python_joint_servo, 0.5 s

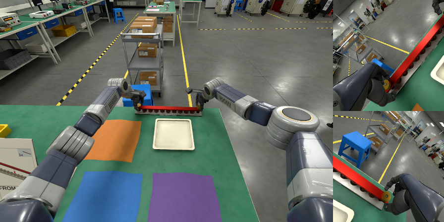R joints 17 82 -97 36 74 -45 29, 747 -189 58, 0 0 -100, 100 -2 0, 18, tips 5 24 125, 24 69 126, 6 44 74, -10 41 66, -22 40 60. L joints 10 70 -47 28 51 -53 -12, 750 157 56, 0 0 -100, -94 34 0, 22, tips 15 -21 124, 15 -72 125, 6 -43 74, -10 -40 66, -22 -39 59. Torso joints 524. Base. Head 0 43. Camera 118 0 611, 73 0 -68, 0 -100 0
right.servo_j([0.304, 1.427, -1.689, 0.630, 1.285, -0.792, 0.503])
right.gripper.move(0.018)
right.move_thumb(0.005, 0.024, 0.125)
right.move_index(0.024, 0.069, 0.126)
right.move_middle(0.006, 0.044, 0.074)
right.move_ring(-0.010, 0.041, 0.066)
right.move_little(-0.022, 0.040, 0.060)
left.servo_j([0.180, 1.228, -0.829, 0.486, 0.894, -0.932, -0.214])
left.gripper.move(0.022)
left.move_thumb(0.015, -0.021, 0.124)
left.move_index(0.015, -0.072, 0.125)
left.move_middle(0.006, -0.043, 0.074)
left.move_ring(-0.010, -0.040, 0.066)
left.move_little(-0.022, -0.039, 0.059)
torso.move(0.524)
base.move(0.000, 0.000, 0.000)
head.move(0.000, 0.749)

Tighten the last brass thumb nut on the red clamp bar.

right.gripper.move(0.000)
right.move_thumb(0.007, 0.041, 0.125)
right.move_index(0.027, 0.053, 0.124)
right.move_middle(0.006, 0.045, 0.074)
right.move_little(-0.021, 0.040, 0.060)
left.move_little(-0.021, -0.039, 0.058)
head.move(0.002, 0.750)
